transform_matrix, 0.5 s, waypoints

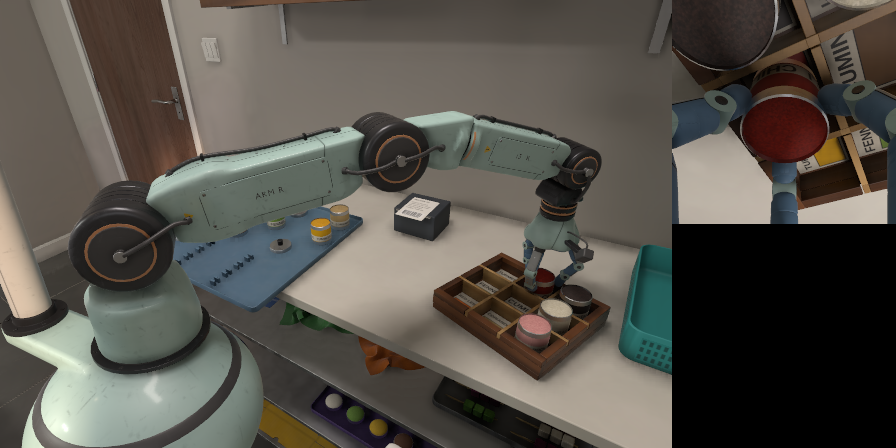R 471 -524 66, 2 1 -100, -11 99 0, 48, tips 0 -31 146, 27 16 146, -28 17 146. Base. Camera -316 -475 605, 77 41 -49, 44 -90 -6
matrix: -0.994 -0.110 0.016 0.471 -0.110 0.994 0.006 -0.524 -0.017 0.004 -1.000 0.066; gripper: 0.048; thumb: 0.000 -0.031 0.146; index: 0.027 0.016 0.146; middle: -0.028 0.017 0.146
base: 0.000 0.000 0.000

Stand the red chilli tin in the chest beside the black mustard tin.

matrix: -0.995 -0.103 0.003 0.471 -0.103 0.995 -0.001 -0.524 -0.003 -0.001 -1.000 0.066; gripper: 0.061; thumb: 0.000 -0.039 0.146; index: 0.034 0.020 0.146; middle: -0.033 0.019 0.147
